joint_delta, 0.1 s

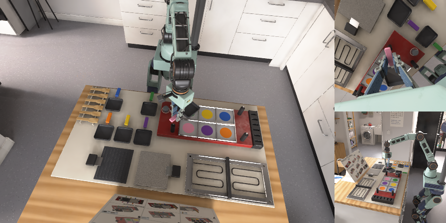R joints -5 25 5 85 -3 70 51, 547 82 167, 0 -1 -100, -64 -77 1, 16. Torso joints 354. Base. Camera 1036 79 892, -57 -5 -82, -13 99 4

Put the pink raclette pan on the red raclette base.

R496559540436479504354492 B500500500
